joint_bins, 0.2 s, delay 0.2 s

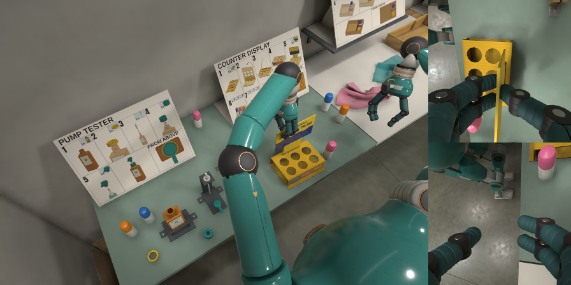R joints 136 114 -97 94 135 -115 17, 342 -430 192, -32 42 -85, 94 10 -31, 38, tips 0 -29 146, 12 27 147, -12 27 147. L joints 148 23 -93 59 132 -94 -119, 478 -111 202, -13 -3 -99, 99 -7 -13, 0, tips 0 7 144, 12 -7 146, -12 -7 146. Torso joints 377. Base. Camera 99 324 945, 52 -23 -82, -50 -86 -7

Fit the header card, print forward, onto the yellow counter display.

128 128 128 128 128 128 127 78 128 128 128 128 128 128 128 128 128 128 128 128 129 128 128 129 0 128 129 129 128 128 128 128 129 127 128 128 128 128
